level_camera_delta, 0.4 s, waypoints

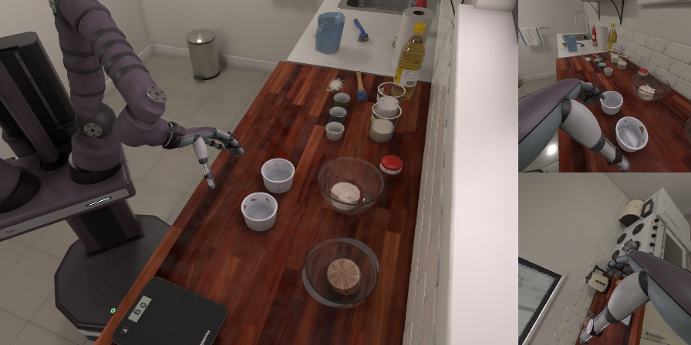R -579 445 432, 100 5 1, 0 18 -98, 114, tips 15 -24 137, 21 109 141, 4 109 141, -13 110 136, -28 111 118. L -119 656 640, 52 81 -28, -47 0 -88, 114, tips 15 25 137, 21 -110 141, 4 -110 140, -13 -110 136, -28 -111 118. Camera 837, -4 73 68, 100 5 0

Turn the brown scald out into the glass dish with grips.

done
